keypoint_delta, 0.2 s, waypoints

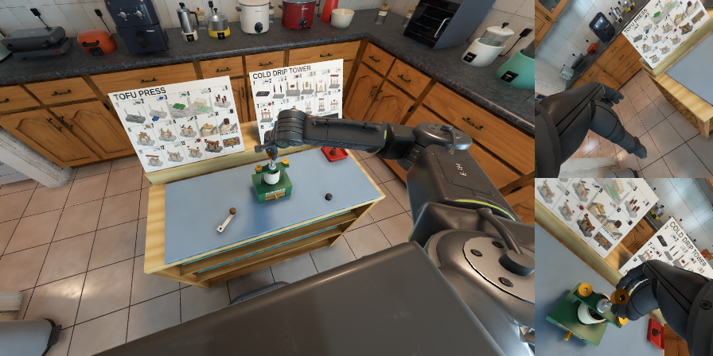R 14 444 418, 1 100 1, -30 -1 95, 24, tips 12 19 104, 20 54 106, 5 57 105, -9 36 47, -18 35 43. L -546 279 45, 0 100 0, 29 0 -96, 81, tips 13 10 103, 18 -89 104, 3 -89 105, -11 -90 102, -24 -88 86. Base. Head -17 54. Camera 1465, 0 81 58, 100 0 0

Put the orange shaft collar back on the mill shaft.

R500502500495500514505500486t501513497i499494499m500494498r500499499l500500500 L500500500 B500500500
